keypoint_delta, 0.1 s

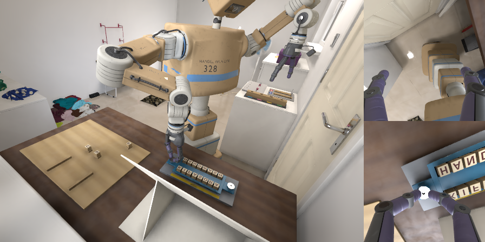R 13 505 505, 0 100 0, 62 0 -79, 11, tips 0 -13 143, 0 14 144. L 491 202 775, 0 100 0, -84 0 -54, 126, tips 0 75 146, 0 -74 147. Base. Camera 1292, 5 54 84, 100 -10 0

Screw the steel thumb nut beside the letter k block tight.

R500502500505500493491500510t500522488i500463477 L500500500500501501500500501
